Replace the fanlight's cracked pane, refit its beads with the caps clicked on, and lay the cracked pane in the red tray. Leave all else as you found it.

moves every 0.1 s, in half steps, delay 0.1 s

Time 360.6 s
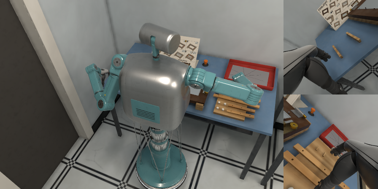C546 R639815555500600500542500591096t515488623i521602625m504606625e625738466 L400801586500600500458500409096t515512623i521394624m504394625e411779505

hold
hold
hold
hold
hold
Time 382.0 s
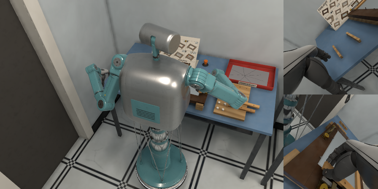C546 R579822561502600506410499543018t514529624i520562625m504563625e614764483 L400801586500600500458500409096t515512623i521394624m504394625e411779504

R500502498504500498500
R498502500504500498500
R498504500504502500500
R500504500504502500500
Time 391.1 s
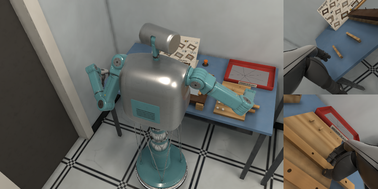C546 R659841542500600500546500589018t515528624i522561626m504562625e615759466 L400801585500600500458500409096t515512623i521394624m504394625e411779504

R502484498505500509500
R502474500503500506500
R500454500502500504500
R500426500
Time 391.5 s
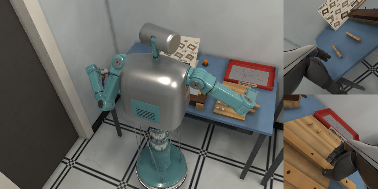C546 R659837542495600503546500589018t515528624i522561625m504562625e617757465 L400801585500600500458500409096t515512623i521394624m504394625e411779504

R500402498
R483400504
R452416513
R421446520
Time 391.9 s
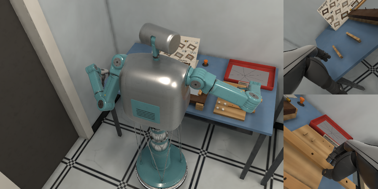C546 R658819542495600503546500589018t515528624i522561625m504562625e621743459 L400801585500600500458500409096t515512623i521394624m504394625e411779504

R399474524500498502500
R389494526
R386498528
R386498528
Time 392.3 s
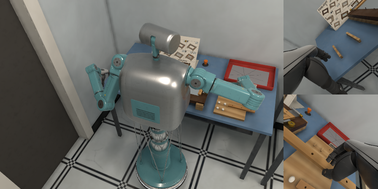C546 R639812547494600503545500589018t515528624i522561625m504562625e622738456 L400801585500600500458500409096t515512623i521394624m504394625e411779504

R388496528502498500500
R388496528
R387498526500498502500
R386498528500498502500
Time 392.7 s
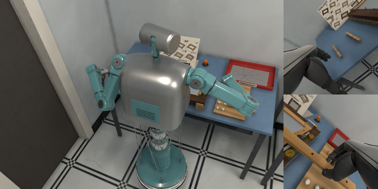C546 R615812552494600503545499589018t515528624i522561625m504562625e617751457 L400801585500600500458500409096t515512623i521394624m504394625e411779504

R386498528
R386498528500498500500
R387498526
R389498526500498500500
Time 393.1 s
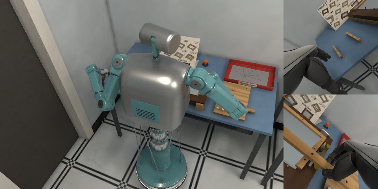C546 R592811558494600503544500590018t515528624i522561625m504562625e608768465 L400801586500600500458500409096t515512623i521394624m504394625e411779504

R388498528e441562562
R391498527500498502500
R395500525500498502500
R411514521
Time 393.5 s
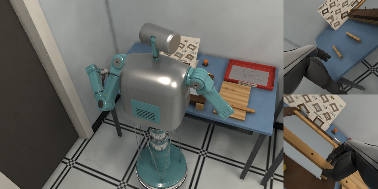C546 R569811564494600503543500590018t515528624i522561625m504562625e595781477 L400801586500600500458500409096t515512623i521394624m504394625e411779504

R436534515500498500500
R465548508
R486552503
R498540500
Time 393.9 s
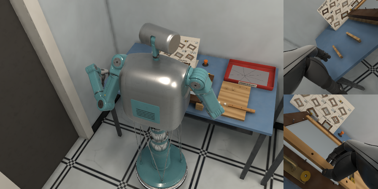C546 R555817567494600503542500591018t515528624i522561625m504562625e585787483 L400801586500600500458500409096t515512623i521394624m504394625e411779504

hold
R500504498
hold
R500500500
